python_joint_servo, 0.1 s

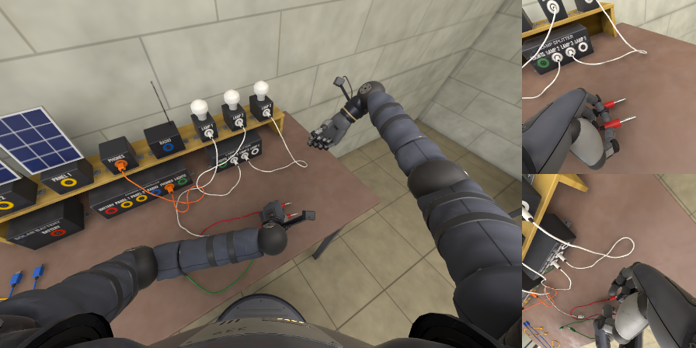R joints 64 24 -45 43 90 -98 64, 613 -156 186, -48 84 -25, 33 -9 -94, 7, tips 17 31 106, 18 63 108, 7 44 74, -10 40 66, -21 39 60. L joints 29 13 -78 104 -10 -83 109, 420 -81 18, 14 -39 -91, -94 -33 0, 1, tips 18 -35 105, 20 -57 107, 7 -45 62, -10 -43 56, -22 -42 51. Torso joints 771. Base. Head 0 53. Camera 125 0 654, 61 0 -80, 0 -100 0
right.servo_j([1.112, 0.425, -0.792, 0.759, 1.570, -1.704, 1.121])
right.gripper.move(0.007)
right.move_thumb(0.017, 0.031, 0.106)
right.move_index(0.018, 0.063, 0.108)
right.move_middle(0.007, 0.044, 0.074)
right.move_ring(-0.010, 0.040, 0.066)
right.move_little(-0.021, 0.039, 0.060)
left.servo_j([0.500, 0.221, -1.367, 1.822, -0.183, -1.441, 1.900])
left.gripper.move(0.001)
left.move_thumb(0.018, -0.035, 0.105)
left.move_index(0.020, -0.057, 0.107)
left.move_middle(0.007, -0.045, 0.062)
left.move_ring(-0.010, -0.043, 0.056)
left.move_little(-0.022, -0.042, 0.051)
torso.move(0.771)
base.move(0.000, 0.000, 0.000)
head.move(0.000, 0.920)

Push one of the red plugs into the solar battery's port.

right.servo_j([1.111, 0.425, -0.793, 0.762, 1.570, -1.703, 1.124])
right.move_thumb(0.018, 0.031, 0.106)
right.move_index(0.018, 0.062, 0.108)
right.move_middle(0.007, 0.044, 0.073)
left.servo_j([0.472, 0.281, -1.296, 1.951, -0.170, -1.563, 1.919])
left.gripper.move(0.000)
left.move_thumb(0.019, -0.042, 0.102)
left.move_index(0.020, -0.049, 0.103)
